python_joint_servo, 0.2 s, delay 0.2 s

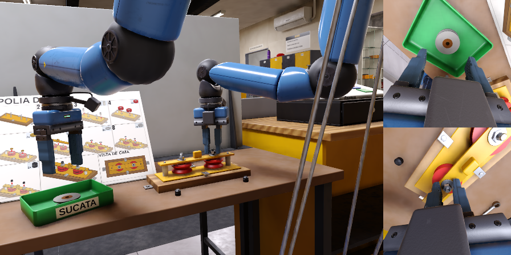R joints -6 3 100 0 -104 -111, 451 -175 81, 0 0 -100, 89 46 0, 22. L joints -1 24 76 0 -100 23, 579 205 103, 0 0 -100, 37 -93 0, 70. Torso joints 764. Base. Camera -65 460 245, 68 -72 -12, -73 -68 -5
right.servo_j([-0.108, 0.054, 1.749, 0.003, -1.807, -1.941])
right.gripper.move(0.022)
left.servo_j([-0.021, 0.416, 1.319, -0.001, -1.740, 0.395])
left.gripper.move(0.070)
torso.move(0.764)
base.move(0.000, 0.000, 0.000)

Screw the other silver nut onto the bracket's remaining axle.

right.servo_j([-0.110, 0.055, 1.750, 0.001, -1.810, -2.450])
right.gripper.move(0.000)
